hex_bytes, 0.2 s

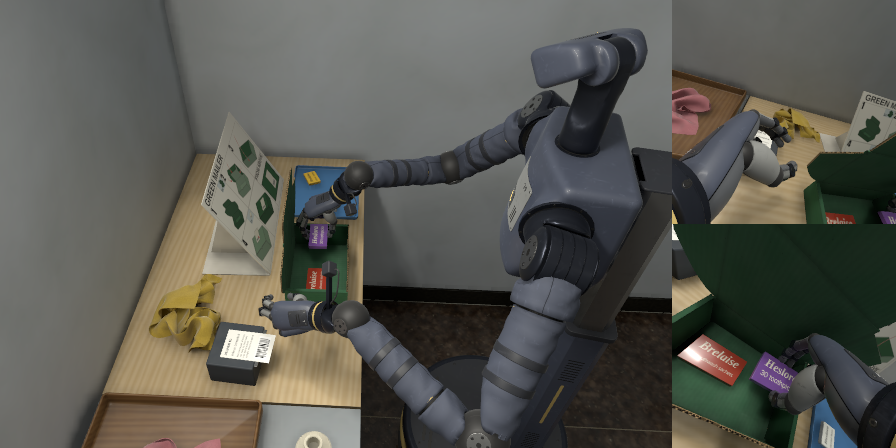R -40 1041 1039, 0 100 0, -100 0 3, 44, tips 14 17 124, 23 76 126, 6 76 125, -10 43 56, -22 42 51. L -114 953 743, -24 59 77, 95 0 30, 30, tips 15 -25 124, 23 -69 125, 7 -69 125, -10 -41 66, -21 -39 59. Base. Camera 1949, 1 69 72, 100 -1 0

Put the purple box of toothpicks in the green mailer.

7FB8028DF800800800B15800800800800800800800800800800800800800800800800800800800800800AFE800800800800800800800800800800800800800800800800800800
